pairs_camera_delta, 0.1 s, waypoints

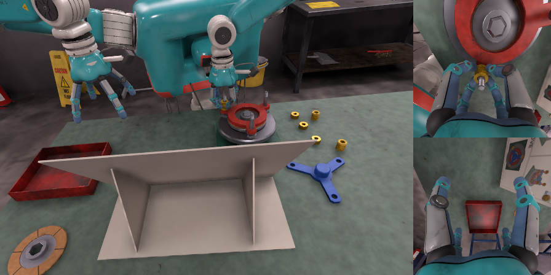R -243 -81 541, 8 75 65, -67 53 -52, 126, tips 0 -73 123, 72 0 123, 0 72 123, -72 0 123. L 56 -108 705, 9 76 65, 56 50 -66, 22, tips 0 17 123, 20 0 123, 0 -18 124, -16 0 123. Base. Camera 490, -9 -76 -64

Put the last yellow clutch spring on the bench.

R: position x=+1 y=+0 z=+0 rotation rx=-0.2 ry=-0.6 rz=-0.3 | L: position x=+0 y=+0 z=+0 rotation rx=+0.1 ry=+0.4 rz=+0.1 grip=-2 thumb thumb_x=+0 thumb_y=+0 thumb_z=-1 index index_x=+0 index_y=+0 index_z=+0 middle middle_x=+0 middle_y=+1 middle_z=+0 ring ring_x=+2 ring_y=+0 ring_z=+0 | base forward=+0 left=+0 turn_left=+0.0
